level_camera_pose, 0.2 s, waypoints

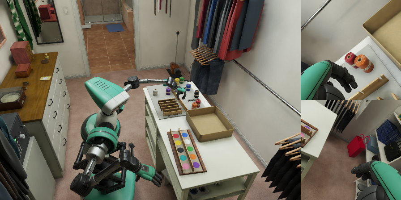R -10 1009 644, 0 100 0, 100 0 -2, 96, tips 15 -12 123, 21 106 124, 4 106 125, -13 107 122, -28 104 102. L 278 1147 1555, 4 100 5, -96 6 -27, 20, tips 15 -29 125, 24 -64 125, 6 -64 126, -10 -40 66, -21 -39 60. Base. Camera 1293, 0 60 80, 100 0 0
R497752411500600500600500498096t500500500i500500500m500500500r500500500l500500500 L570787639504600505404506473020t500500500i500500500m500500500r500500500l500500500 B500500500

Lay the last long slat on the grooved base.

L570788653505600504405506471020t500500499i500499501r500500499l500500499
